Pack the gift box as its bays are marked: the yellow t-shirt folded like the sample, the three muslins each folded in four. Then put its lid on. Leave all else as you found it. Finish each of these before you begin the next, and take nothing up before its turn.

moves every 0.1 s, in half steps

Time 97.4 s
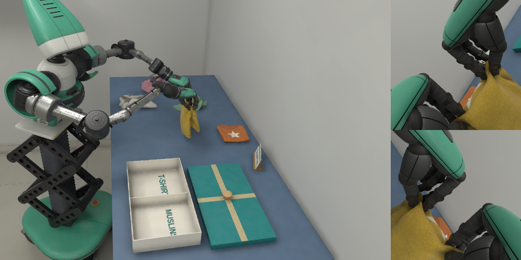C531 R502695625533593516567465565001t516538625i522553627m504554625r487547621l472549609e411679544 L497694647538593501412535532002t516463624i522446627m503445626r488457619l473451609e408662724

R499534497 L496534498
R498534499499500497500 L496536500
R490532497500500496500 L489532499501500498500
R484528496500500496500 L484528496502500496500
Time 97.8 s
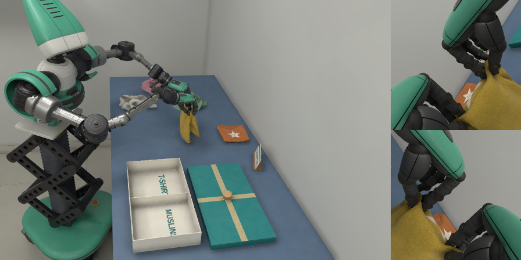C531 R501702625535592516567464565001t516538625i522553627m504554625r487547621l472549609e409683543 L496701647538592501412536532002t516463624i522446627m503445626r488457619l473451609e407664724

R480524494501500494500 L480524494501500494500
R479524493501500494500 L480522496502500492500
R480524496501500494500e485520476 L480524496501500494500e493500505
R480524494501500494500 L480524496501500494500
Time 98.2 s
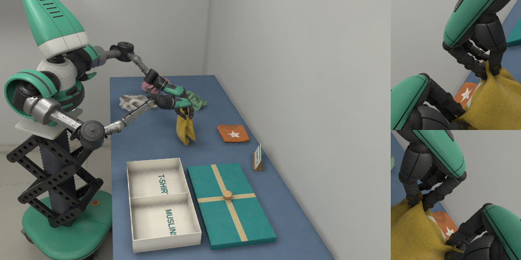C531 R498706624538591517565461565001t516538625i522553627m504554625r487547621l472549609e406688539 L493705646542591502414539532002t516463624i522446627m503445626r488457619l473451609e406665725

R480524494503500495500 L481524497503500495500
R480526494502500496500 L480524496502500496500
R480524496500500496500 L480524496502500496500
R480524496500500496500 L478526495500500496500
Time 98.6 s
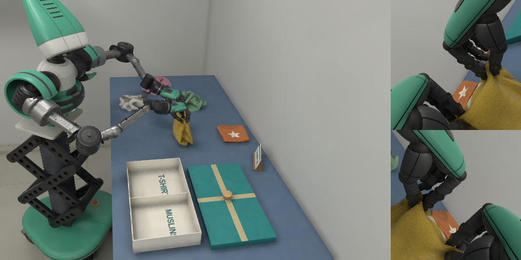C531 R493712623542589518564457564001t516538625i522554627m504554625r487547621l472549609e403692535 L488711645545589503415542533002t516463624i522446627m503445626r488457619l473451609e405667726

R480524496 L480524496
R480524494502500496500 L480524496502500496500
R480524494 L480524496502500496500
R480524494500500496500 L480526496502500496500
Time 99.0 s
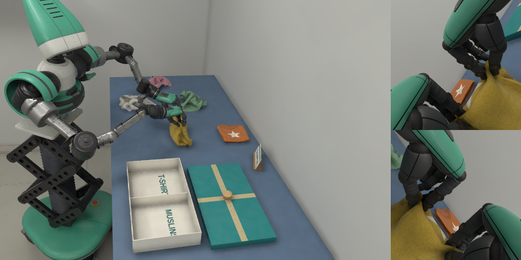C531 R489717622544588519563455564001t516538625i522554627m504554625r487547621l472549609e399697533 L484716644548588504416544533002t516463624i522446627m503445626r488457619l473451609e404669726

R480524494500500496500 L480524496500500496500
R480526494500500496500 L480524496500500496500
R482522495 L480522496
R482522495 L482522495
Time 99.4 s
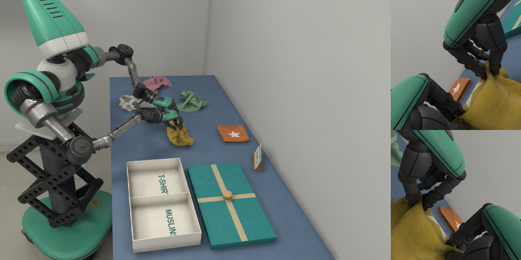C531 R486722621546587519561453564001t516538625i522554627m504554625r487547621l472549609e395701531 L481721643550587504418546533002t516463624i522446627m503445626r488457619l473451609e404671726

R482522495 L482522495
R482522495 L481522497
R481522497 L480522496
R480522494 L480522496
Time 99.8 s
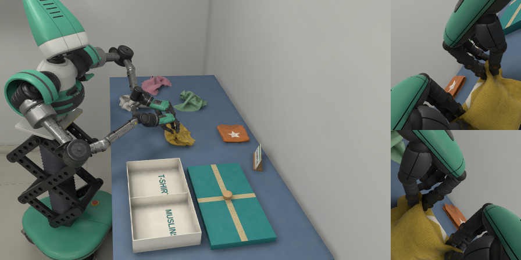C531 R482726620546587519561453564001t516538625i522554627m504554625r487547621l472549609e392704530 L477726642550587504418546533002t516463624i522446627m503445626r488457619l473451609e403672726

R480522494 L482522495
R482522495 L483522498
R484522496 L483522498
R486520497 L484518496
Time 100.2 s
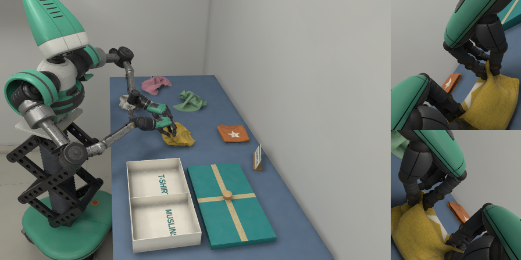C531 R478731619546587519561453564001t516538625i522554627m504554625r487547621l472549609e389707528 L473730641550587504418546533002t516463624i522446627m503445626r488457619l473451609e403674726

R486516497 L486518497
R487516495 L486518497
R487518495 L486518497
R488518496 L486516497
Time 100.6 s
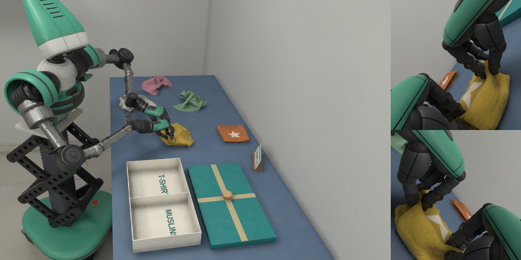C531 R476735619546587519561453564001t516538625i522554627m504554625r487547621l472549609e386709527 L470734640550587504418546533002t516463624i522446627m503445626r488457619l473451609e403676725

R492510498
hold
R498500499
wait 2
R500500500
Lt505459477
Rt504536481i497476489m501492495r500502501l500502501 Lt504464481i497523489m501510494r500497501l499498501
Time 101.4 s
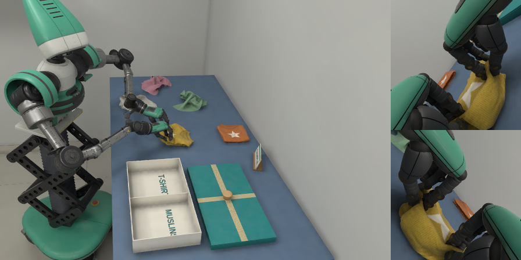C531 R474736618546587519561453564001t516538625i522554627m504554625r487547621l472549609e385710527 L470735640550587504418546533002t516463624i522446627m503445626r488457619l473451609e403677725

R498500499t501515493i499493496m500502498r500509501l498510502 L497500501t501484493i499507496m501499497r499492501l498489502
Rt500492499i499511500m500512500r500521502l499519501 Lt499507499i499489499m501488499r497475504l499483501
R496500498t499485500i499516499m500514500r500516500l500521500 Lt499515500i499486499m501487499r498475502l500484500
Rt499482501i499518499m500513500r501509499l502514499 L496500498t499518501i499484498m500487500r500481501l501490499
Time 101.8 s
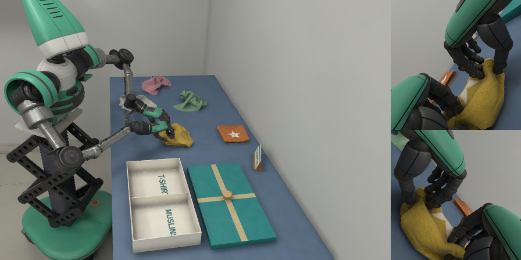C531 R474736618546587519561453564015t516533624i521562626m504564625r487564623l471566610e385710527 L469735640550587504417546533015t515467623i521438626m504435625r486437623l471436610e403677725

R497498501t499488501i500510499m500506500r500506499 L496498498t500512501i499490499m500494501r502492499l501493499
R497496501t500496500i500502499 Lt500503501i500497500l501495499
R496496500t500501500i500498500r500504500 L498496499t500499500
R496496498m500499500 L496496498i500502500m500501500l500498500
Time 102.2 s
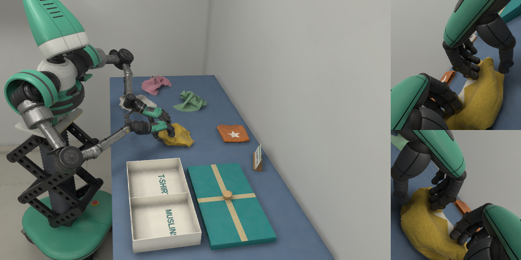C531 R473736618546587519561453564033t515523624i521571625m504571625r487570622l473572610e384710527 L469735640550587504418546533032t515477625i521429625m504429626r488429622l473428609e403677725

R498496499t500501500 L496494500
R498496499 Li500501500
hold
R500498500
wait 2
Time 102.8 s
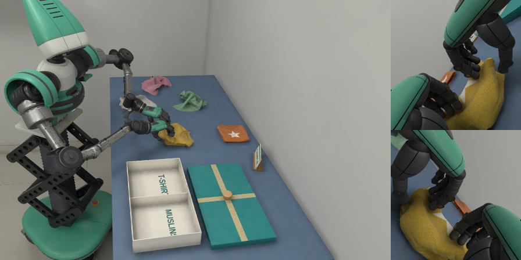C531 R473735618546587519561453564031t515524624i521570626m504570625r488570622l473572610e384710527 L468734640550587504418546533031t515476624i521430625m504430626r488429622l472427609e403676725

hold
R495484497499498506500 L496484500497500505500
R491470495499496511500 L491468500496502512500
R490458493499496515500e525462479 L490458502495502513500
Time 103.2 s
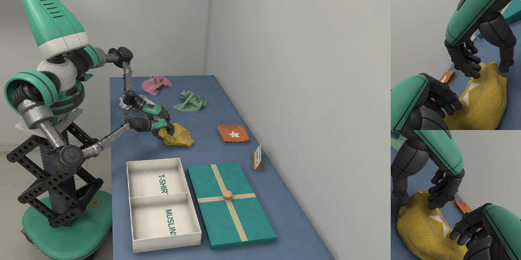C531 R472731617542589519563457565031t515524624i521570626m504570625r488570622l473572610e386707525 L467731640545589502416542533031t515476624i521430625m504430626r488429622l472427609e402675726

R489462494499498515500e525462484 L489460503493500512500
R492460494499498515500e523464487 L489462503492500514500
R496462495499496515500 L494462503494500515500
R519460499497498519500 L517462511494500520500
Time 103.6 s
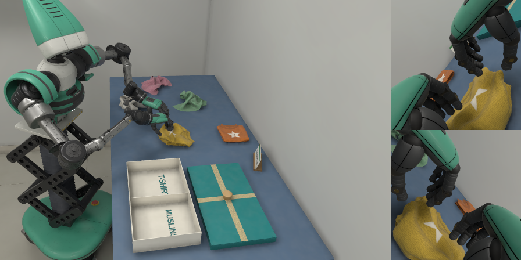C531 R471725616533592519565463566031t515524624i521570626m504570625r488570622l473572610e391700522 L465724641538593498412536531031t515476624i521430625m504430626r488429622l472427609e399670729

R546460504494500524500 L542464518494500524500
R562460508493500526500 L559462525493500526500
R563460509495500527500 L560462523493500526500
R562460508495500527500 L558462522492500528500
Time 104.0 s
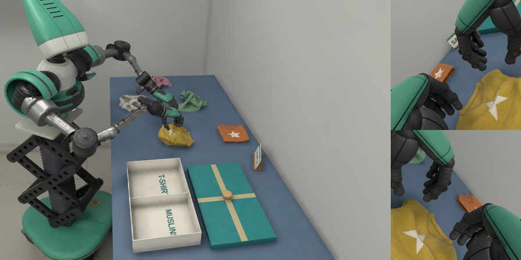C531 R482716617514598515571480568031t515524624i521570626m504570625r488570622l473572610e402690530 L476716645519598494407520530031t515476624i521430625m504430626r488429622l472427609e400665729

R560458507495500527500 L557462521494500528500e524482488
R560460507493500526500 L557462521493500526500
R556462505494500524500 L553466519494500524500
R537476504496500516500 L534478513496500516500
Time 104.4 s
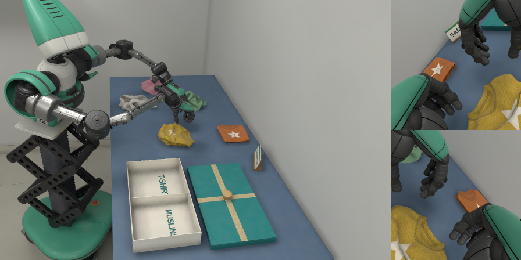C531 R493709619496599511572496569031t515524624i521570626m504570625r488570622l473572610e411678545 L486709649501599490405504530031t515476624i521430625m504430626r488429622l472427609e405663726

L513490505
hold
R499498497
hold
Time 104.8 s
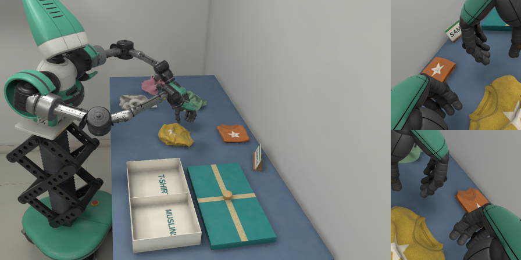C531 R493708618495599510573497569031t515524624i521570626m504570625r488570622l473572610e412676548 L487708649500599489405504530031t515476624i521430625m504430626r488429622l472427609e406663725

hold
hold
hold
R499500497 L499498497 B500500501
R499500493500502500500 L503498495 B499499503
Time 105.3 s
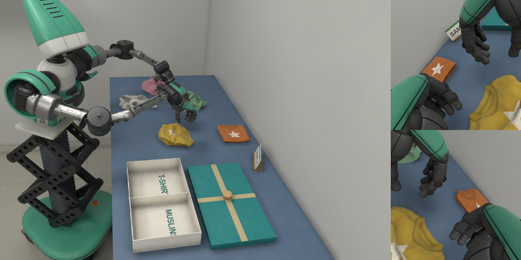C531 R494708619495599510573497569031t515524624i521570626m504570625r488570622l473572610e412676548 L487708649500599489405504530031t515476624i521430625m504430626r488429622l472427609e406663725

R501498489 L505498491500502500500 B499499505
R503498486500504500500 L507500488500504500500 B499498507
R505498482500504500500 L508498481500504500500 B499498510
R507500479500504500500 L511500479500504500500 B498498512
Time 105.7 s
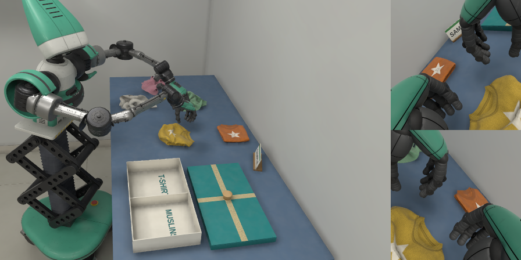C531 R494708618495599510573497568031t515524624i521570626m504570625r488570622l473572610e413676547 L487708649500599489405503530031t515476624i521430625m504430626r488429622l472427609e406663724

R507500474500506500500 L512498477500506500500 B497498514
R505500473500506500500 L513500475500506500500 B497497515
R504498471500506500500 L513498471500506500500 B497496517
R507498465500508500500 L516498466500508500500 B497496519
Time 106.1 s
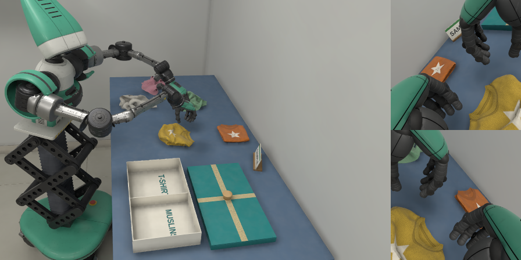C531 R493708619495599510573497569031t515524624i521570626m504570625r488570622l473572610e414677546 L487708649500599489404503529031t515476624i521430625m504430626r488429622l472427609e404664723

R511500463500508500500 L520500463500508500500 B497496521
R510500460500508500500 L520500463498508499500 B496495522
R510498460500510500500 L518500462498508499500 B496495523
R509498457500510500500 L519498460500510500500e530496473 B496495524
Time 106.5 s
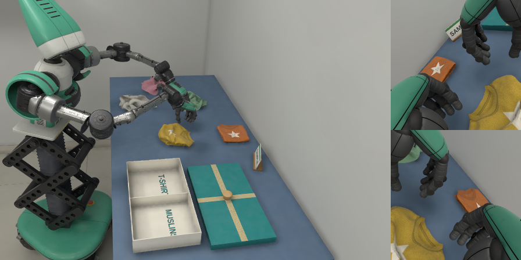C531 R494709619495599510573497568031t515524624i521570626m504570625r488570622l473572610e415678544 L487709649500599489404503529031t515476624i521430625m504430626r488429622l472427609e402665720

R510498456500510500500 L520498458501510498500 B496495524
R513500455500510500500 L523500458500510500500 B495495525
R511500454500510500500 L522500455500510500500 B495495526
R510498456500510500500e495496468 L522498455500510500500 B496495526
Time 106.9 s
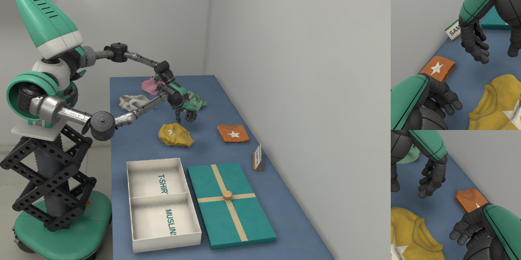C531 R494708619495599510573496568031t515524624i521570626m504570625r488570622l473572610e417678543 L487709650499599489404503529031t515476624i521430625m504430626r488429622l472427609e399664717

R510498456500510500500 L523498458499510497500 B496495526
R513500455500510500500 L523500458498510499500 B496495525
R511500454500510500500 L523500458500510500500 B496495525
R510500456500508500500 L520498458500510500500 B496495524
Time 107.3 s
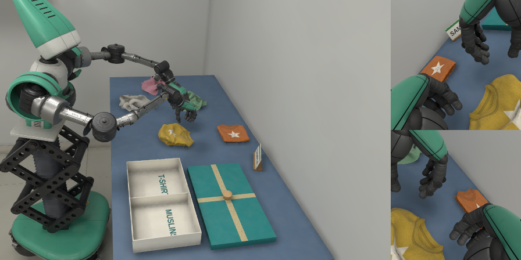C531 R494708619495599510573496568031t515524624i521570626m504570625r488570622l473572610e419678540 L487708650500599489404503529031t515476624i521430625m504430626r488429622l472427609e396665713

R511500458500508500500 L522498459501508498500 B496495524
R510500460500508500500 L520500463500508500500 B496495523
R509496462500510500500 L519500465500508500500 B496495522
R509498462500508500500 L518500466500508500500 B496496521
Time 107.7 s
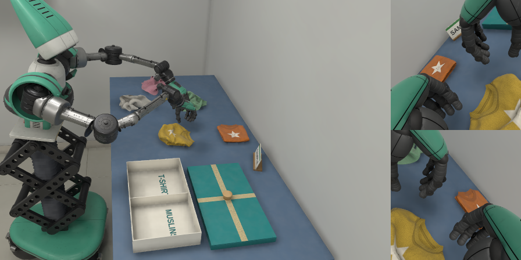C531 R494708619495599511573496569031t515524624i521570626m504570625r488570622l473572610e421679539 L487708650500599489404503529031t515476624i521430625m504430626r488429622l472427609e393666709

R508498468500508500500 L515498467501508498500 B497496519
R507500470500506500500 L513498471498506499500 B497496517
R507500474500506500500 L514500474498506499500e518494480 B497497515
R507500474500504500500 L512500477500504500500 B497497514
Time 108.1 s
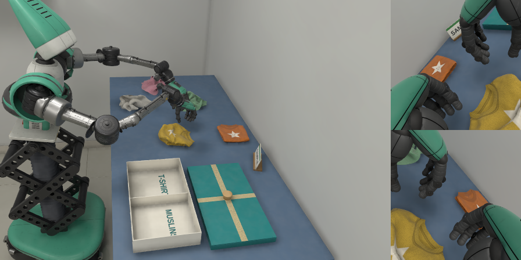C531 R494709620495599511572496569031t515524624i521570626m504570625r488570622l473572610e422679538 L487709650500599489404503529031t515476624i521430625m504430626r488429622l472427609e390666705

R506498480500504500500 L510498481501504498500 B498498512
R504500484498504499500 L508498486500504500500 B499498510
R505500487 L507500488 B499499507
R502500492500502500500 L506500494500502500500 B499499505
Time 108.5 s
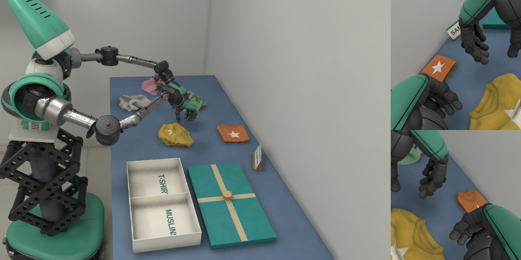C531 R494709620496599510572496569031t515524624i521570626m504570625r488570622l473572610e423679537 L487708651500599489404503529031t515476624i521430625m504430626r488429622l472427609e389665703

hold
R498498499 L499498497
hold
hold
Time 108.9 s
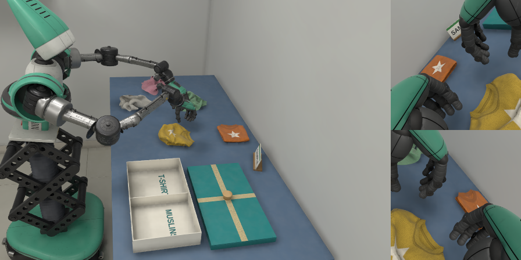C531 R494708620495599510572496569031t515524624i521570626m504570625r488570622l473572610e423680537 L487708651500599489404503529031t515476624i521430625m504430626r488429622l472427609e389665703

hold
R512526502504512502500 L512526502496488500500
R524554506507522504500 L524554501491476500500
R532574508509528505500 L533574502491470500500
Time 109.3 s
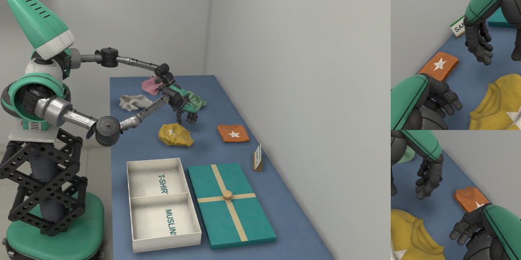C531 R496713621495599513577496563031t515524624i521570626m504570625r488570622l473572610e423682538 L489713651501599486402504521031t515476624i521430625m504430626r488429622l472427609e390668702

R534572509509528505500 L535570503492470498500
R532570508509530505500 L532570503490470497500
R530566507508528502500 L529566502489470499500
R518554505504518500500 L517554502494480499500
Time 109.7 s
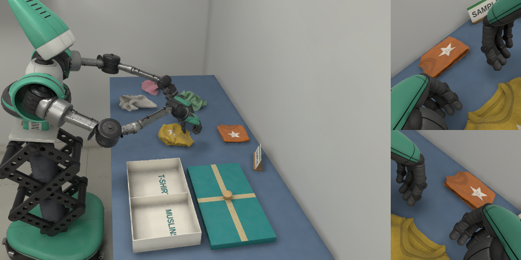C531 R503728623495598520588495547031t515524624i521570626m504570625r488570622l473572610e422687544 L496728651505598480400505500031t515476624i521430625m504430626r488429622l472427609e392674696

R508542502 L506540501
R500532500 L500532500e501506494
R498532499 L498530499
R498530499 L500528500
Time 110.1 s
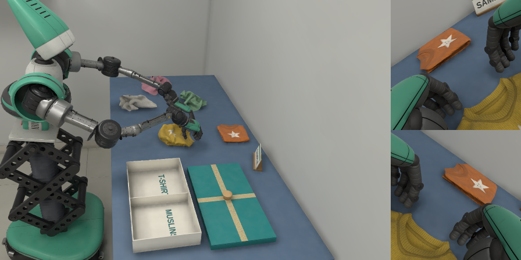C531 R504735623495598521590495544031t515524624i521570626m504570625r488570622l473572610e420689546 L497735651506598479400505497031t515476624i521430625m504430626r488429622l472427609e392677694

R500530500 L498530499
R500520500 L500518500
hold
hold
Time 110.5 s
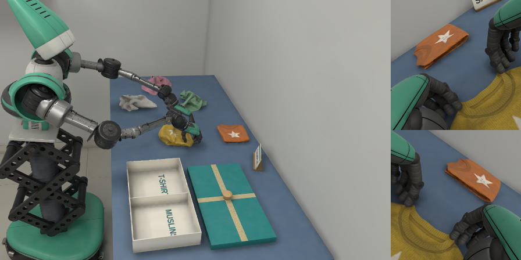C531 R504740623496598521590495544031t515524624i521570626m504570625r488570622l473572610e420691546 L497739651506598479400505497031t515476624i521430625m504430626r488429622l472427609e392679693

R500498500
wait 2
R500500500 L500502500
R499502502
R499504502 L498504499
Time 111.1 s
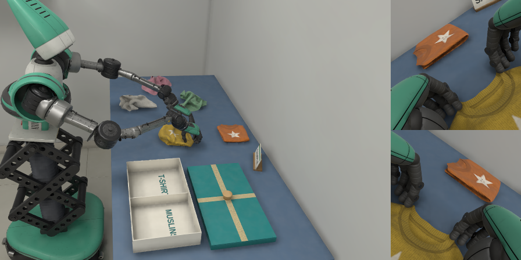C531 R504740623496598521590495544031t515524624i521570626m504570625r488570622l473572610e420691547 L497739651506598479400505497031t515476624i521430625m504430626r488429622l472427609e392679693

R499506502
L500504500t500501501
hold
Rt501500500
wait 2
Rt500501500i500498500m500499500r500498500l500499500 Lt500498500i500502500m500502500r500502500l500502500
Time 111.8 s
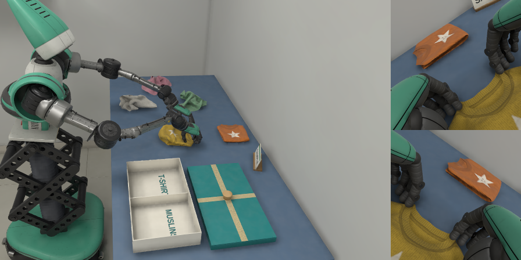C531 R503740623496598521590495544031t515524624i521570626m504570625r488570622l473572610e420691547 L497739651506598479400505497030t515476625i521430625m504430626r488429622l472428609e392679693

Rt500504500i500495500m500496500r500495500l500495500 Lt500494500i500505500m500506500r500505500l500505500
Ri500494500m500496500r500495500 Li500505500r500505500l500505500
Rt500504500i500494500m500495500r500495500l500495500 Lt500494500i500505500m500506500r500505500l500505500
Rt499504500i500494500m500495500r500495500l500494500 Lt500495500i500505500m500506500r500506500l500505500
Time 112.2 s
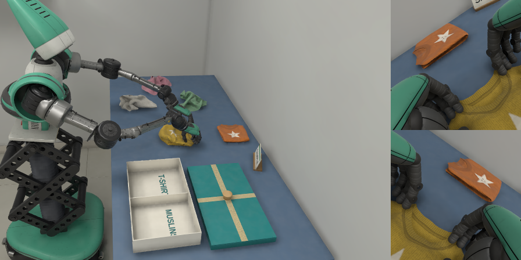C531 R503740623496598521590495544022t516527624i521564626m504566625r488565622l472567610e420691547 L497740651506598479400505497019t515470625i521435625m504436626r488434622l472433609e392679693

Ri500494500r500495500l500494500 Lt500494500i500505500m500506500l500505500
R500504500t499504500i500494500m500495500r500495500l500494500 L501502498t500494500i500505500m500506500r500506500l500505500
Rt500504500i500494500m500495500r500495500l500494500 L501504498t499494500i500505500m500506500r500506500l500505500
Rt500504500i500494500m500495500r500495500l500494500 Lt499494500i500505500m500506500r500506500l500505500
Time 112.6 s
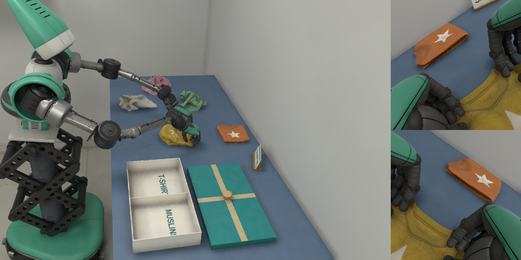C531 R503741623496598521590495544010t516532624i521556626m504559625r488558622l472559610e420691547 L497740651506598479400505497005t515463625i521442626m504444626r488442622l472440609e393679692

R500504500t500504500i500494500m500495500r500494500l500494500 Lt500494500i500506500m500506500r500506500l500505500
Rt499504500i500493499m500495500r500494500l500494500 L502504501t500492500i500506500m500506500r500506500l500505500
R502506501t499504500i500493498m500495500r500494500l500494500 Lt500493499i500506499m500506499r500506500l501505500
Rt499504500m500495500r500494500l501495499 L500506500t500493499i500507499r500506499l501506500
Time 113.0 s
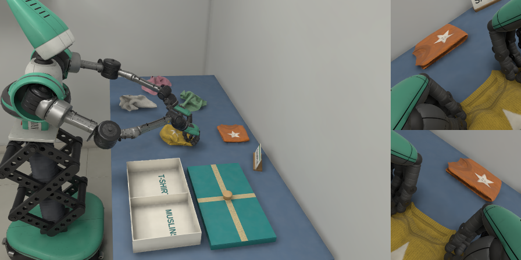C531 R503741623496598521590495544000t516536624i521548625m504553625r487551622l472552610e420691547 L497740650506598479400506497000t515459626i521448626m504449626r488450622l472446609e393679692

Rt499505500m500495500r500495500 Lt500488497i500504499m500503499l500506500
Rt499506500m500495500 Lt502472489i499511495m501507496l500504500
Rt499506500m500495500l500499500 Lt505459479i498518491m501511494r500501500
Rt499508499 Lt506454473i498522488m501514492
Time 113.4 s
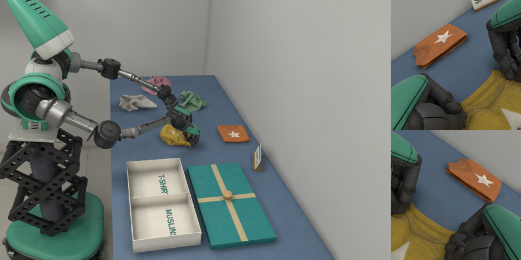C531 R503741623496598521590494544000t515538625i521549625m504549626r487547622l473549609e420691547 L497740650506598479400506497000t515455625i521448626m503448626r488453621l472451609e393679692

Rt500509499
Rt500510498i500499500m500498499 Lt506459475i497524488
Rt502523490i499490496m501494496
Rt504536480i498480490m501490493 L500506500t504459475
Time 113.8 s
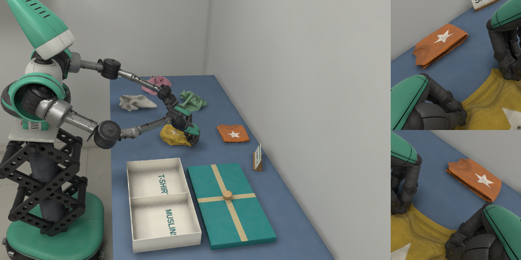C531 R503741623496598521590495544000t515545624i522552626m505546625r487547622l473549609e420691547 L497740651506598479400506497000t517452624i522446627m508448626r488453621l472451609e393679692

Rt505540474i497475487m501488492
R500506500t505537476m501490494
Rt506535477
R500504500t506534478
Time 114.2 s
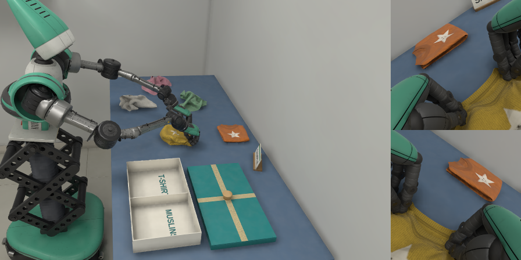C531 R503741623496598521590494544000t514549622i522553626m503544623r488547622l473549609e420691547 L497740651506598479400506497000t517452624i523446627m508448626r488453621l472451609e393679692

hold
R500506500 L500506500
hold
hold
R500506500
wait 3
R500508500
hold
hold
R500506500m502493496r500501500
L500508500
hold
L500506500
hold
hold
R498500499 L500500500
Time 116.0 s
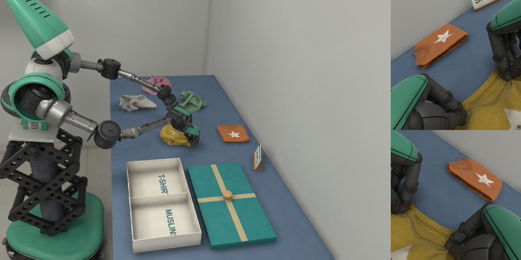C531 R504742623496598521590494544000t514550622i522553626m504543623r488546621l473549609e420691548 L497740650506598479400506497000t517452624i523446627m508449626r488453621l472451609e393679692

R498492499 L499492502
R498486499 L499486502
R497480501 L498482499
R497478501 L496482498m497513493
